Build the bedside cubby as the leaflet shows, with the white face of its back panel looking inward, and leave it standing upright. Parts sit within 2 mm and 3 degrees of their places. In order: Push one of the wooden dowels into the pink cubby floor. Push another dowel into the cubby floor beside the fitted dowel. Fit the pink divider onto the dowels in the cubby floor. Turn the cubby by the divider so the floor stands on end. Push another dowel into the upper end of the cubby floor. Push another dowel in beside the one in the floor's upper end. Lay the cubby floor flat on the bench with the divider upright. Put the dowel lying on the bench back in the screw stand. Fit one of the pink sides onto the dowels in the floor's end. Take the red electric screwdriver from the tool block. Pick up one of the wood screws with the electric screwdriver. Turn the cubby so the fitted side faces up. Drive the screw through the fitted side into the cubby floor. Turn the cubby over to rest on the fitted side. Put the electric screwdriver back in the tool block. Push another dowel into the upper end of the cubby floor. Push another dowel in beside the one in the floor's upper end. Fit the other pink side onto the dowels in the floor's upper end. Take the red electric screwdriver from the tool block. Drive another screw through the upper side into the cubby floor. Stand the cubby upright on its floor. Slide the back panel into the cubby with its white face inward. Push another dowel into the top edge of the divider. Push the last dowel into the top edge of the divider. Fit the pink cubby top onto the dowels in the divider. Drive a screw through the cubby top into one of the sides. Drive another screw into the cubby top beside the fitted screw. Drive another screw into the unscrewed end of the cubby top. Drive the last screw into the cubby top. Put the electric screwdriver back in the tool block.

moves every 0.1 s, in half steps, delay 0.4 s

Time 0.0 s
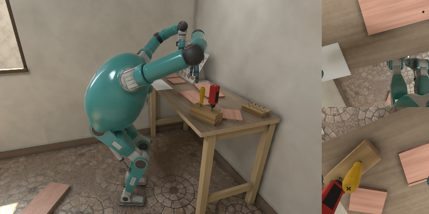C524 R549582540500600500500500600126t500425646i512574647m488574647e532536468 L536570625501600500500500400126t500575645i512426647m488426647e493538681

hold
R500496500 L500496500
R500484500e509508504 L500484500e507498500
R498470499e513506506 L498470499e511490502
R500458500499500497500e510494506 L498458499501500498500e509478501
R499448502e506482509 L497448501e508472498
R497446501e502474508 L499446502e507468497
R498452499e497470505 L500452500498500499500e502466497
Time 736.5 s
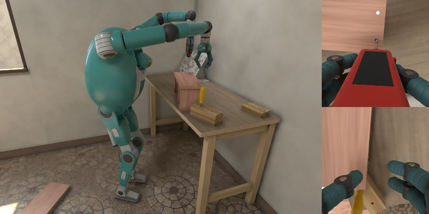C524 R567572571502600501598498518030t500476646i512523647m488523647e508517522 L551554632501600496496504600035t500525644i512473646m488474646e496501684

L500508500
L500508498
L498508498
L498510500
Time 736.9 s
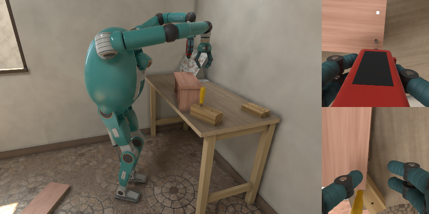C524 R566572571502600501598498518030t500476646i512523647m488523647e508517522 L551557632500600496496504600035t500525644i512473646m488474646e496502685

R500500500 L500498500
hold
hold
hold
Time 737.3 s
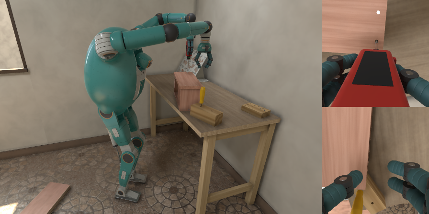C524 R566572571502600501598498518030t500476646i512523647m488523647e508517522 L551557632501600496496504600035t500525644i512473646m488474646e496502685

hold
hold
hold
L500502502
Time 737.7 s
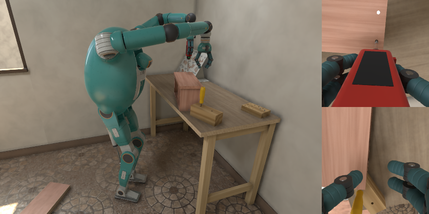C524 R566572571502600501598498518030t500476646i512523647m488523647e508517522 L551557631500600496496504600035t500525644i512473646m488474646e496502685

L500508502
L500514500
L500520500
L500524502
L498528502
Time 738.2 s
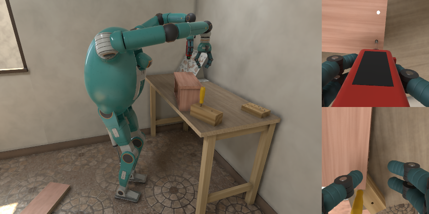C524 R566571571502600501598498518030t500476646i512523647m488523647e508517522 L551557632501600496496504600035t500525644i512473646m488474646e496502685

hold
L499528504
L501528504
L501528504
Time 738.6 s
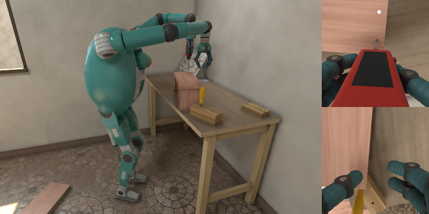C524 R566572571502600501598498518030t500476646i512523647m488523647e508517522 L551558631502600496496504600034t500525643i512473646m488474646e496502685

hold
hold
L498528502
hold
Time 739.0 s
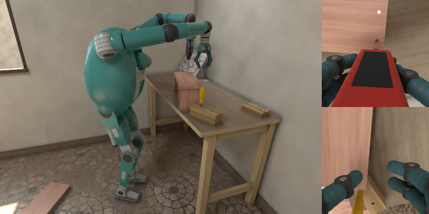C524 R566572571502600501598498518030t500476646i512523647m488523647e508518522 L551558631501600496495504600034t500525643i512473646m488474646e496503685

L501528504
L501528504
hold
hold
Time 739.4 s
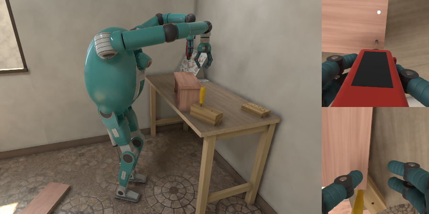C524 R566572571502600501598498518030t500476646i512523647m488523647e508517522 L551558631501600496495504600034t500525643i512473646m488474646e496503685

L500528502
L500528502
L498528502
hold
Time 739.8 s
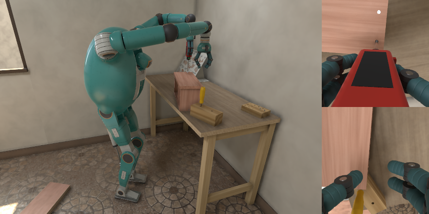C524 R566572571502600501598498518030t500476646i512523647m488523647e508517522 L551559631501600496495504600034t500525644i512473646m488474646e496503685

L501530504
hold
hold
L500530502
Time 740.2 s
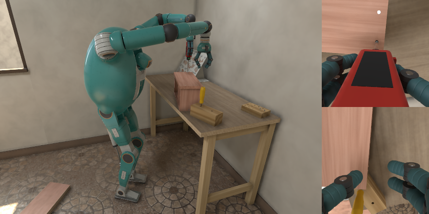C524 R566572571502600501598498518030t500476646i512523647m488523647e508517522 L551559631501600496495504600034t500525644i512473646m488474646e496503685

hold
hold
L498530502
hold
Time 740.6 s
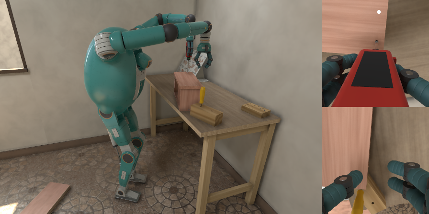C524 R566572571502600501598498518030t500476646i512523647m488523647e508517522 L551560631501600496495504600034t500525643i512473646m488474646e496503685

hold
L501530504
hold
L500530502
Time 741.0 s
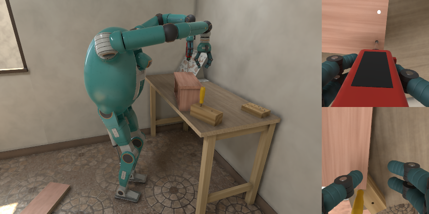C524 R566571571502600501598498518030t500476646i512523647m488523647e508517522 L551560631501600496495504600034t500525644i512473646m488474646e496503685

L500530502
hold
L498530502
L498532502
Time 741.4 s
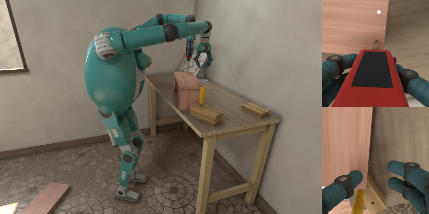C524 R566571571502600501598498518030t500476646i512523647m488523647e508517522 L551560631501600496495504600034t500525643i512473646m488474646e496503685

hold
hold
hold
L501530504
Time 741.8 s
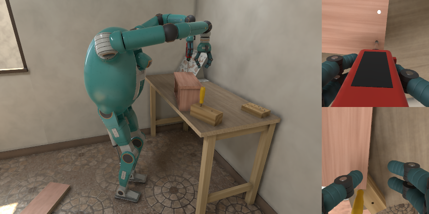C524 R566571571502600501598498518030t500476646i512523647m488523647e508517522 L551561631502600496495504600034t500525643i512473646m488474646e496503685

hold
L500530502
L498532502
hold
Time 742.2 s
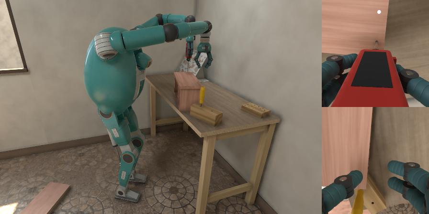C524 R566571571502600501598498518030t500476646i512523647m488523647e508517522 L551561631501600496494504600034t500525644i512473646m488474646e496503685

hold
hold
L500530502
L500530502
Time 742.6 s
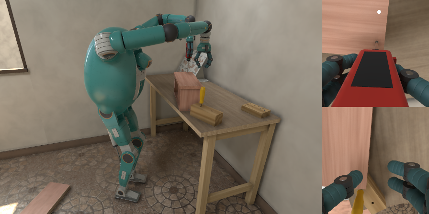C524 R566571571502600501598498518030t500476646i512523647m488523647e508517522 L551561631502600496494504600034t500525644i512473646m488474646e496503685

L500532502
hold
hold
hold
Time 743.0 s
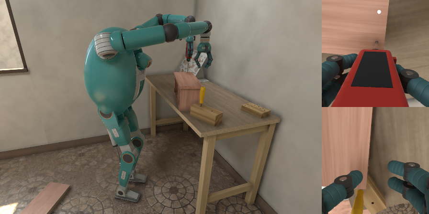C524 R566571571502600501598498518030t500476646i512523647m488523647e508517522 L551562631501600496494504600034t500525644i512473646m488474646e496503685

hold
L498532502
hold
hold
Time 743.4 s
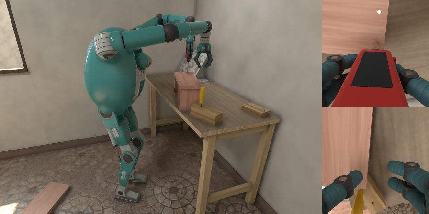C524 R566571571502600501598498518030t500476646i512523647m488523647e508517522 L551562631501600496494504600034t500525644i512473646m488474646e496504685

hold
L501530504
L500530502
L500532502
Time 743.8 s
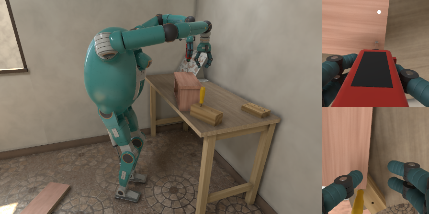C524 R566571571502600501598498518030t500476646i512523647m488523647e508517522 L551562631502600496494504600034t500525644i512473646m488474646e496504685

hold
hold
hold
L500510502
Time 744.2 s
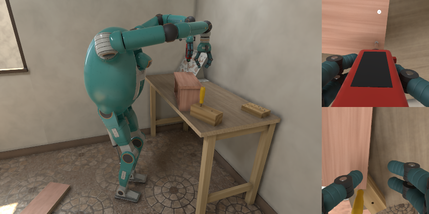C524 R566571571502600501598498518030t500476646i512523647m488523647e508517522 L551562631502600496493504600034t500525643i512473646m488474646e496504685

L500490502
L500474502
L500460500
L498472498
hold
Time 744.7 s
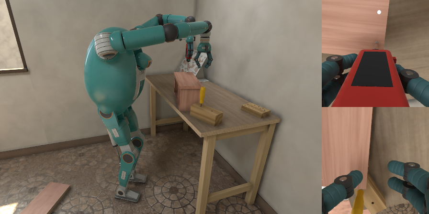C524 R566572571502600501598498518030t500476646i512523647m488523647e508517522 L551562632500600496494504600035t500525644i512473646m488474646e497504685

hold
hold
hold
hold
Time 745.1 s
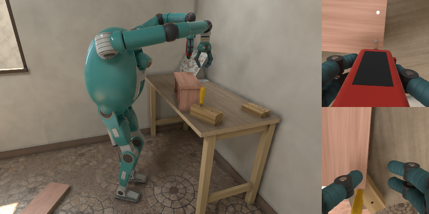C524 R566571571502600501598498518030t500476646i512523647m488523647e508517522 L551556632501600496496504600035t500525644i512473646m488474646e496502685

L500502498
L500504500
L500504500
hold
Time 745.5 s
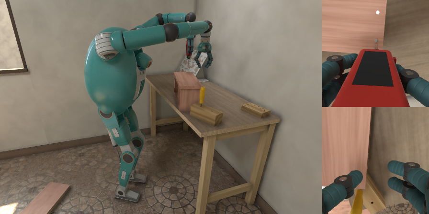C524 R566571571502600501598498518030t500476646i512523647m488523647e508517522 L551556632501600496496504600035t500525644i512473646m488474646e496502685

hold
hold
B503500494
B507499483
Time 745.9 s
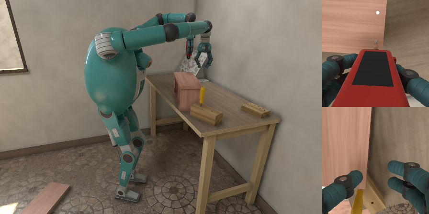C524 R566571571502600501598498518030t500476646i512523647m488523647e508517522 L551557632501600496496504600035t500525644i512473646m488474646e496503685

B512499470
B517498459
B521497449
B524497441
B527497434
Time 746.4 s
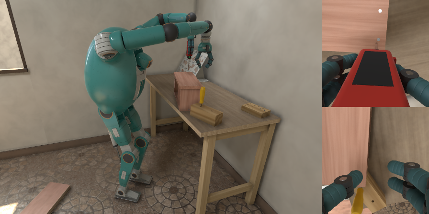C524 R568571566502600501599498515030t500476646i512523647m488523647e509517518 L555557628501600496499504600035t500525644i512473646m488474646e504503681

B529496429
B530495425
B531495423
B531495425
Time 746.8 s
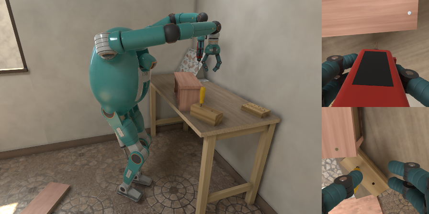C524 R576571537502600500600498496030t500476646i512523647m488523647e509517502 L575557599500600496518504598035t500525644i512473646m488474646e533503663

B530496428
B527496432
B524496439
B521497447
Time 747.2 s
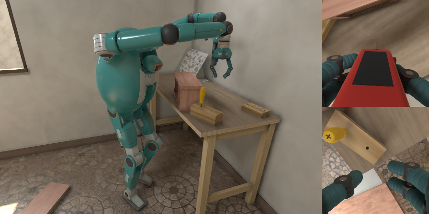C524 R579571504502600500597498476030t500476646i512523647m488523647e504517481 L590557566499600497538504593035t500525644i512473646m488474646e565503633

B518498457
B513499468
B508499479
hold
